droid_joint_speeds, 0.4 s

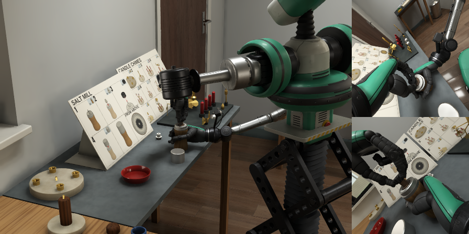R joints 33 -2 -76 63 76 19 40, 426 285 65, 2 100 -10, 100 -1 5, 0, tips 16 35 121, 21 58 123, 5 40 115, -12 50 119, -28 91 109. L joints 87 80 -99 115 102 -44 -34, 423 245 141, -1 1 -100, -50 86 1, 19, tips 15 -29 124, 24 -63 125, 6 -63 125, -10 -41 57, -22 -42 52. Torso joints 292. Base. Camera -1098 1409 899, 75 -56 -37, -60 -80 0

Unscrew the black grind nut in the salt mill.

[0.00, 0.00, 0.00, 0.00, 0.00, 0.00, 0.00, 1.00, 0.000, 0.000, 0.000, -0.002, -0.001, 0.000, 0.000, 0.000, 0.000, -0.001, 0.002, 0.002, 0.000, 0.000, 0.000, -0.09, 0.10, 0.01, 0.51, -1.78, -0.10, 2.72, 0.96, 0.000, 0.000, 0.000, 0.000, 0.000, 0.000, 0.000, 0.000, 0.000, 0.000, -0.005, -0.004, 0.000, 0.000, 0.000, 0.000, 0.000, 0.000, 0.000]
